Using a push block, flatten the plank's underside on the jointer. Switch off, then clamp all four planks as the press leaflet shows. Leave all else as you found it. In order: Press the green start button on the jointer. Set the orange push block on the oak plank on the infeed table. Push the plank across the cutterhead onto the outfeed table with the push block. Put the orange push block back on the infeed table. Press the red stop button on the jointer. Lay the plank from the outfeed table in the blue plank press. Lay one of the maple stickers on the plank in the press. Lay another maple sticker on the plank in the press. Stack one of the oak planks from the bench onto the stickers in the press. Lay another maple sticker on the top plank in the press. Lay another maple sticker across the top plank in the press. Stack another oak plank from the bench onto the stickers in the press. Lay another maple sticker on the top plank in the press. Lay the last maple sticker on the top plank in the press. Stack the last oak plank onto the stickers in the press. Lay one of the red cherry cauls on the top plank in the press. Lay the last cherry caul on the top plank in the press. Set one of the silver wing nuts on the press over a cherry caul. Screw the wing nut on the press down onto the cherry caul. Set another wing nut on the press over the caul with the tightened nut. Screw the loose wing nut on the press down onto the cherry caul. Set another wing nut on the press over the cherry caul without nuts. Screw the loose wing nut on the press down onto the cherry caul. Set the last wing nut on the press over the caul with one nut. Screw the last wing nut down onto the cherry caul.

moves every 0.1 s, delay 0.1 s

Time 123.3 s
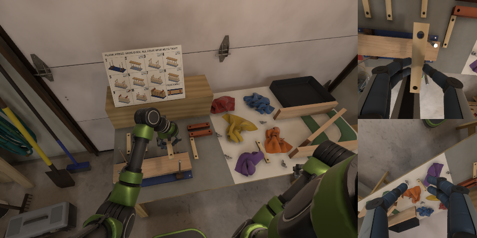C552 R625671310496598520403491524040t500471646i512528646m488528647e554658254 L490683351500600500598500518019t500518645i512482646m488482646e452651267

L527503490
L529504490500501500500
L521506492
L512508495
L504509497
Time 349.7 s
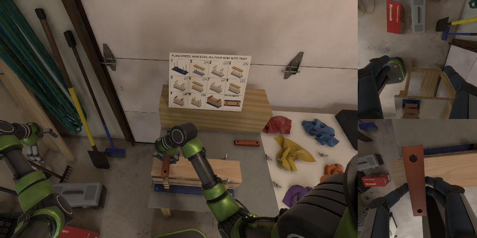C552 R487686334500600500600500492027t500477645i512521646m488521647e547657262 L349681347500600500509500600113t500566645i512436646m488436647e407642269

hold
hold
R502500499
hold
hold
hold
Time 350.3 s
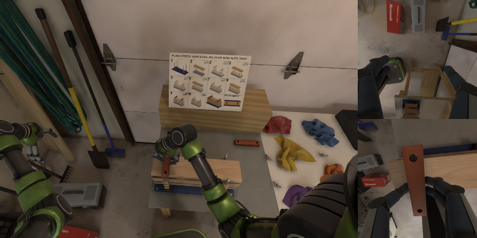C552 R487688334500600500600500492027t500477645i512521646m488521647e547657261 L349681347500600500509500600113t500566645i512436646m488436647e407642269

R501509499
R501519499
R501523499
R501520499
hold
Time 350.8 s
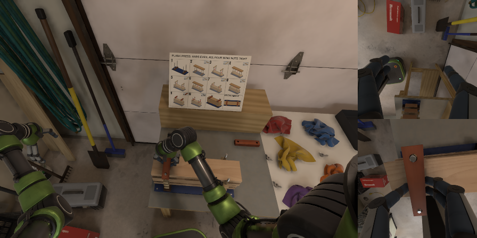C552 R487694334500600500600500492027t500477645i512521646m488521646e548658260 L349681347500600500509500600113t500566645i512436646m488436647e407642269

R501506500
hold
hold
hold
hold
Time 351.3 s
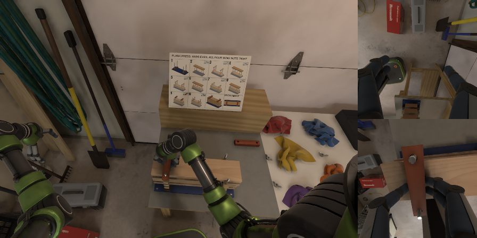C552 R487695334500600500600500492027t500477645i512521646m488521647e548658260 L349682347500600500509500600113t500566645i512436646m488436647e407642269

Rt500506499i500495499m500495499
Rt500501500i500499500m500499500
Rt500499500i500501500m500501500
Rt500498500i500503500m500503500
Rt500497500i500504500m500504500
Rt500494500i500507500m500507500
Rt500495500
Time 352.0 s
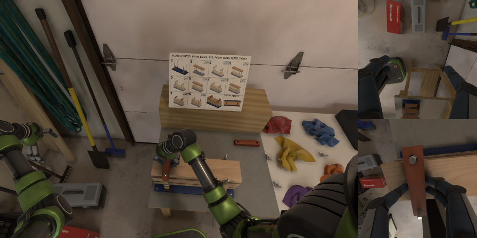C552 R487695334500600500600500492037t500472646i512526647m488526647e548658260 L349682347500600500509500600113t500566645i512436646m488436647e407642269

hold
hold
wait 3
R501491499
R501476499
R501462499
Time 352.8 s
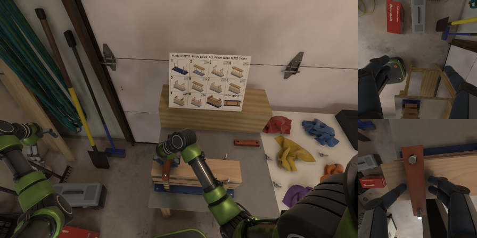C552 R487694334500600500600500492044t500469646i512530647m488530647e548658260 L349682347500600500509500600113t500566645i512436646m488436647e407642269

R501453499
R502458499
R502472499
R502486499
hold
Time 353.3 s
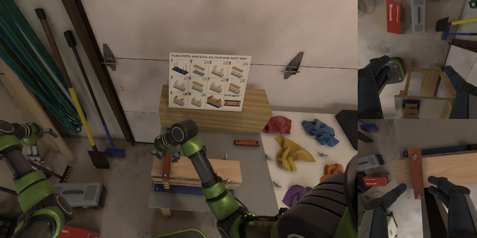C552 R487680334500600500600500492044t500469646i512530647m488530647e546657264 L349682347500600500509500600113t500566645i512436646m488436647e407642269

hold
hold
hold
R518503515500508498500t500499500i500501500m500501500
R536505530499515496500
R552508541499521495500
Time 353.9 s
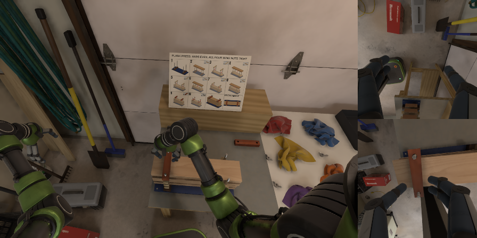C552 R490680336501600500599499488044t500469646i512530647m488530647e546657265 L349682347500600500509500600113t500566645i512436646m488436647e407642269

R560508544498523495500
R564509542498525495500
R566509540499525495500
R568509537499525495500
R569509534499525495500
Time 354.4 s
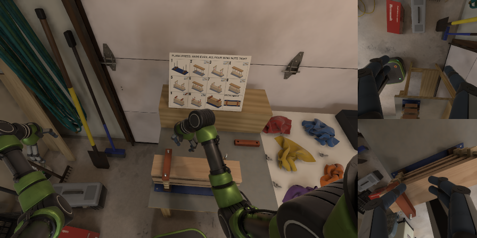C552 R513683353506600496590492457045t500468646i512530647m488531647e548656270 L349681347500600500509500600113t500566645i512436646m488436647e407642269

R571509530499525496500
R572509528499525496500
R573510524499524496500
R574511522499524497500
R575512519499524497500
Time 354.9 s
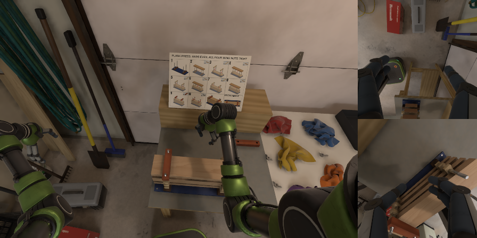C552 R541687365509599491570487430045t500468646i512530647m488531647e552655275 L349681347500600500509500600113t500566645i512436646m488436647e407642269

R575512516500525497500
R576513513500525497500
R576514511500524498500
R576516508501524498500
R575518507501524499500
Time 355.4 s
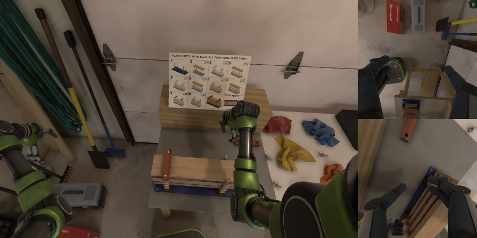C552 R573693371507599486540485410045t500468646i512530647m488531647e559653280 L349681347500600500509500600113t500566645i512436646m488436647e407642269

R575520506502524499500
R573524506503524499500
R569530509504524499500
R562536513506523500500
R546543524510521501500
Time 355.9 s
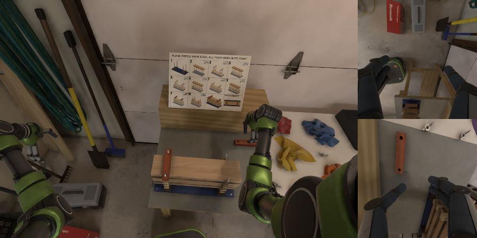C552 R598702374504599487511487401045t500468646i512530647m488531647e567651285 L349681347500600500509500600113t500566645i512436646m488436647e407642269

R528545532513517502500
R512534528511512502500
R504520517
hold
hold
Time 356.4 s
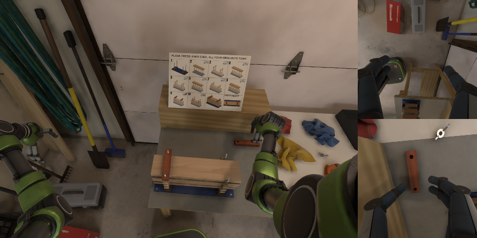C552 R608716384500600499492499400045t500468646i512530647m488531647e570648289 L349681347500600500509500600113t500566645i512436646m488436647e407642268

hold
hold
hold
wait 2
R499499500
hold
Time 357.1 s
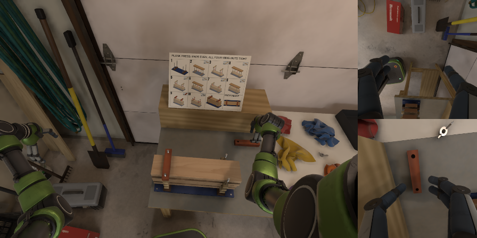C552 R608716384500600500492500400045t500468646i512530647m488531647e570648289 L349681347500600500509500600113t500566645i512436646m488436647e407642269

hold
hold
R499520501
R498540504
R497552504
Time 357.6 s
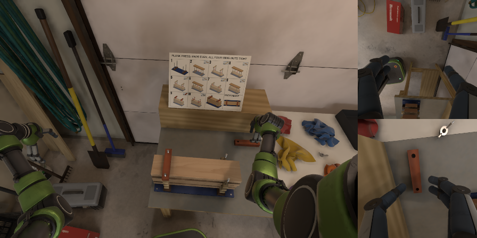C552 R607719385500600500492500400045t500468646i512530647m488531647e571648291 L349681347500600500509500600113t500566645i512436646m488436647e407642269

R498550504
R499542501
R500533499
R500521498
hold
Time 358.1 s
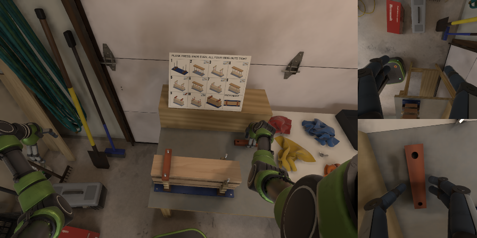C552 R607737386500600499492499400045t500468646i512530647m488531647e573643298 L349681347500600500509500600113t500566645i512436646m488436647e407642268

hold
hold
hold
hold
Rt500505500i500494500m500494500
hold
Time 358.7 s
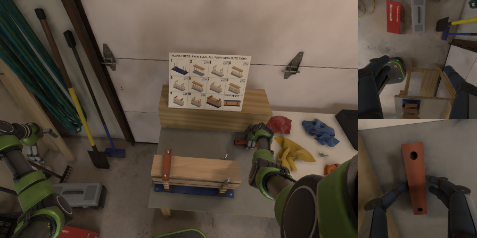C552 R607738386500600500492500400040t500471646i512528647m488528647e574643298 L349681347500600500509500600113t500566645i512436646m488436647e407642269

Rt500505500m500494500
Rt500505500i500494500m500494500
Rt500505500i500494500m500494500
Rt500505500i500494500m500494500
Rt500502499i500498499m500498499
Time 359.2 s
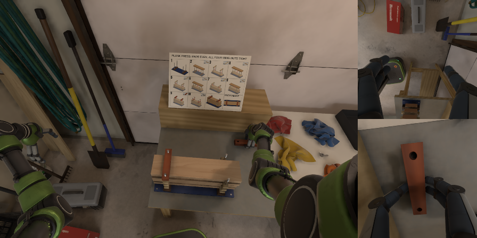C552 R607738386500600500492500400029t500476646i512521647m488522647e574643298 L349681347500600500509500600113t500566645i512436646m488436647e407642269

Rt500507498i500495498m500495498
Rt500512496i500492497m500491497
Rt500514496i500490497m500490497
Ri500490497m500489497
R500499499t500513496
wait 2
R497481496499497498500
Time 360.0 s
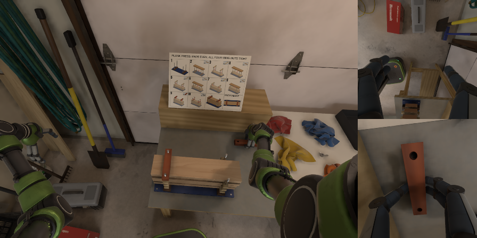C552 R607739386500600500492500400027t500477645i512521647m488521647e574643298 L349681347500600500509500600113t500566645i512436646m488436647e407642269

R492463491498493497500
R479454483495488495500
R465454478492484494500
R453457483492482495500
R447457493492482497500
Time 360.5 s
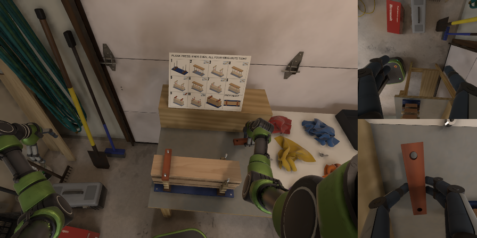C552 R596722381507600493510492401027t500477645i512521647m488521647e566650287 L349681347500600500509500600113t500566645i512436646m488436647e407642269

R443459502494481499500
R441462507495480501500
R438465508497479502500
R436468508498478502500
R434470506498477502500
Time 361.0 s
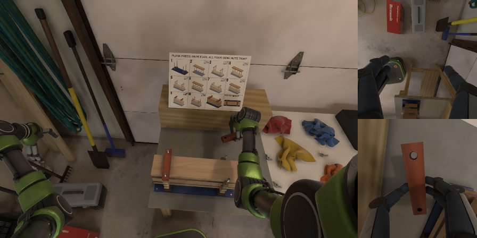C552 R574709383509599490534487407027t500477645i512521647m488521647e559651287 L349681347500600500509500600113t500566645i512436646m488436647e407642269

R433472505499477502500
R433473503499477502500
R433475501500477502500
R433476499500476503500
R432477497500476503500
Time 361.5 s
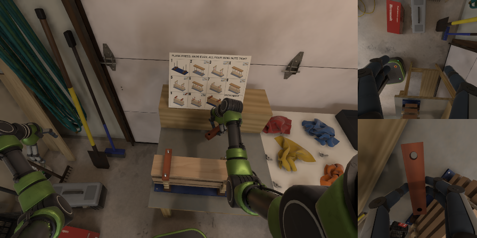C552 R545698384510599492565488425027t500477645i512521647m488521647e553650289 L349681347500600500509500600113t500566645i512436646m488436647e407642269

R432477494500476503500
R432478492500476503500
R432479490501475504500
R433479488501475504500
R433479486501475505500
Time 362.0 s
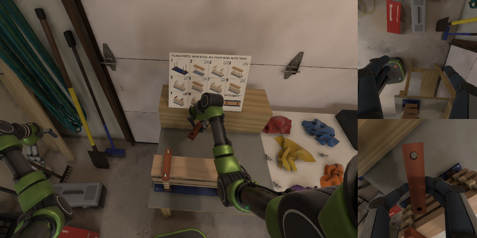C552 R518690382508600496586491450027t500477645i512521647m488521647e546649291 L349681347500600500509500600113t500566645i512436646m488436647e407642269

R434480483501476505500
R435480481501476505500
R435480479501476505500
R436480477501476505500
R440481477501477505500
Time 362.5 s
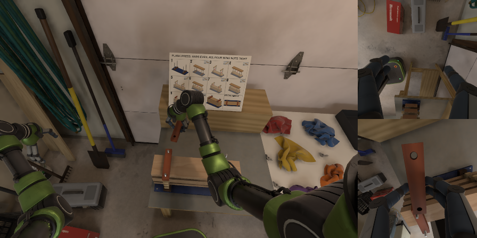C552 R494683375503600500597497478027t500477645i512521647m488521647e538647292 L349681347500600500509500600113t500566645i512436646m488436647e407642269

R457486482500483504500
R476491489
hold
hold
hold
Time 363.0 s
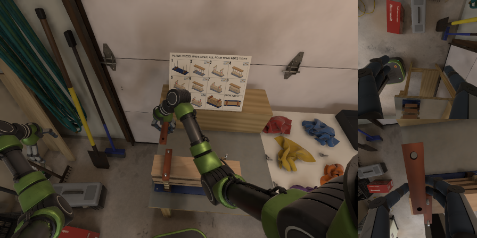C552 R483679371500600500600500493027t500477645i512521647m488521647e535646293 L349681347500600500509500600113t500566645i512436646m488436647e408642269

R501499499
hold
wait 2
R502499498
hold
hold
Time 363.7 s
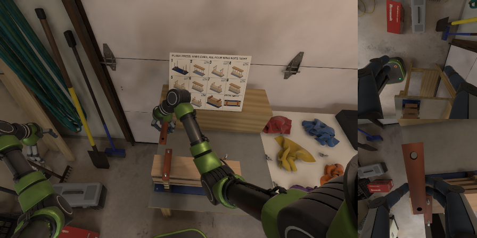C552 R483679371500600500600500493027t500477645i512521647m488521647e535646293 L349682347500600500509500600113t500566645i512436646m488436647e407642269

hold
hold
B499498500
B494492500
B488484500
B481475500
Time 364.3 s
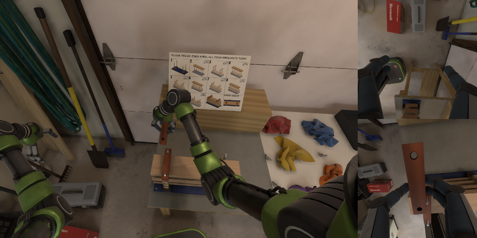C552 R484680370501600500600499493027t500477645i512521647m488521647e537646292 L350682346500600500509500600113t500566645i512436646m488436647e410642267

B476468499
B471461499
B467455499
B463451500
B461448500
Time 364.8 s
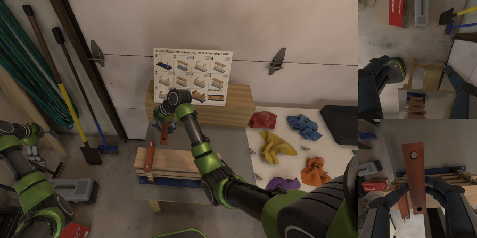C552 R484679370500600500600500493027t500477645i512521647m488521647e535647293 L349681346500600500509500600113t500566645i512436646m488436647e408642268

B459446499
B459446499
B460447499
B462449499
B464452499
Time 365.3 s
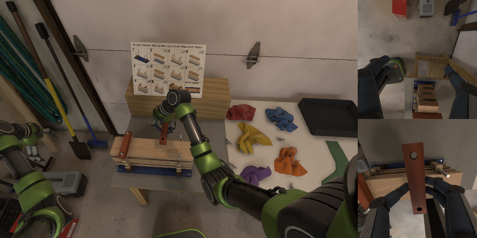C552 R483679371500600500600500493027t500477645i512521647m488521647e534646293 L349681347500600500509500600113t500566645i512436646m488436647e407642269

B467457500
B472462500
B477469500
B483477499
B489486499
